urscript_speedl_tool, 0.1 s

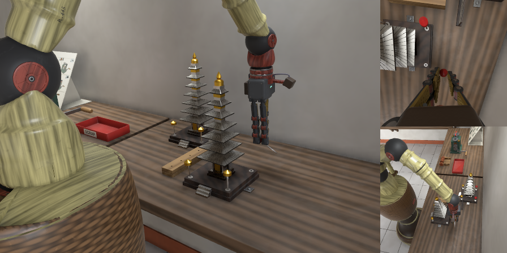R 194 404 964, 4 100 -2, 50 0 86, 20. Base. Camera 514, -2 35 94, 100 5 0

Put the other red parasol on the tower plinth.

speedl(in_tool([-0.005, -0.078, -0.030, 0.06, 1.18, -0.32]), a=5)
rq_move(255)
set_base([0.000, 0.000, 0.00])
